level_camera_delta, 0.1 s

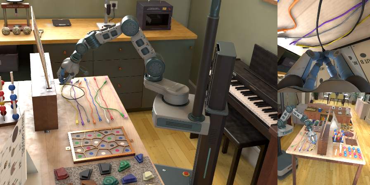R -392 855 1773, -47 87 11, -77 -35 -54, 0, tips 0 -8 157, 14 0 160, 0 7 156, -11 0 158. Base. Camera 925, 3 45 89, 100 -7 0

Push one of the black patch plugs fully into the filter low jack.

R505505495501519500500t500521487i464500474m500471479r532500477 B500500500
